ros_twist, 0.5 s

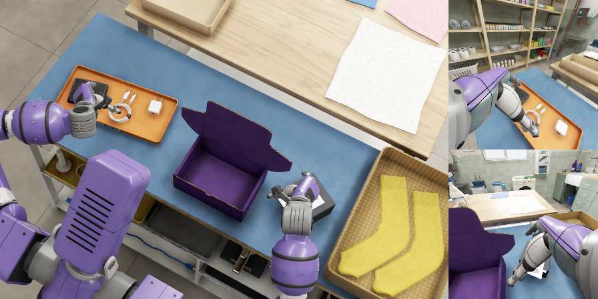R 590 -318 1003, 24 52 -82, 91 -42 0, 72, tips 15 -12 123, 15 105 124, 6 43 74, -10 41 66. L 584 274 954, 58 -21 -79, -33 -94 0, 72, tips 15 12 123, 15 -105 124, 6 -44 74, -10 -41 66. Base. Camera -156 -406 2560, 43 16 -89, 48 -87 7

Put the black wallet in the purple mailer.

right_twist: {linear: {x: 0.000, y: 0.000, z: 0.000}, angular: {x: 0.00, y: 0.00, z: 0.00}}
right_gripper: {position: 0.072}
right_thumb: {thumb_x: 0.000, thumb_y: 0.000, thumb_z: 0.000}
right_index: {index_x: 0.000, index_y: 0.000, index_z: 0.000}
right_middle: {middle_x: 0.000, middle_y: 0.000, middle_z: 0.000}
right_ring: {ring_x: 0.000, ring_y: 0.000, ring_z: 0.000}
left_twist: {linear: {x: 0.030, y: 0.086, z: -0.055}, angular: {x: 0.11, y: 0.08, z: -0.53}}
left_gripper: {position: 0.072}
left_thumb: {thumb_x: 0.000, thumb_y: 0.000, thumb_z: 0.000}
left_index: {index_x: 0.000, index_y: 0.000, index_z: 0.000}
left_middle: {middle_x: 0.000, middle_y: 0.000, middle_z: 0.000}
left_ring: {ring_x: 0.000, ring_y: 0.000, ring_z: 0.000}
cmd_vel: {linear: {x: 0.000, y: 0.000}, angular: {z: 0.000}}
